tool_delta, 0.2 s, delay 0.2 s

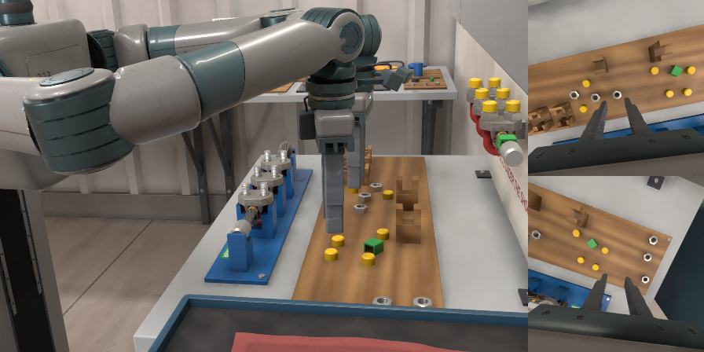R 79 346 807, -1 100 1, -1 1 -100, 40. L 150 378 1064, -1 100 0, -27 0 -96, 40. Camera 447, -2 33 95, 100 6 0

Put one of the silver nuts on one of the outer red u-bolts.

R558583538498501490500 L513504526500502501500
